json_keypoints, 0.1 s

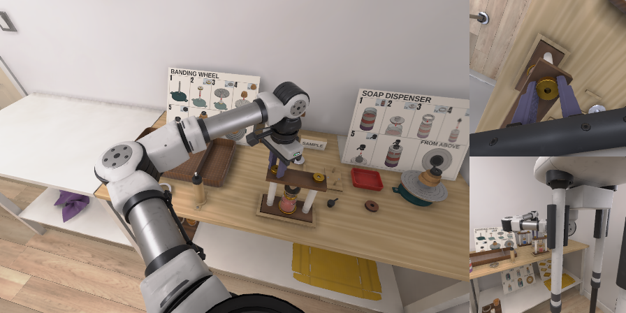R 699 1 191, -1 0 -100, 73 69 -1, 27. Base. Head 13 44. Camera 250 19 661, 70 17 -69, 23 -97 0
{"arm": {"points": [700.4, 0.3, 311.3, 682.0, -15.7, 191.4, 716.5, 16.8, 191.1]}, "base": [0.0, 0.0, 0.000], "head": [0.233, 0.768]}

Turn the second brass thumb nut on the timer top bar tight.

{"arm": {"points": [701.2, 0.0, 311.4, 683.6, -15.4, 191.6, 715.6, 14.9, 191.1]}, "base": [0.0, -0.1, 0.000], "head": [0.231, 0.768]}
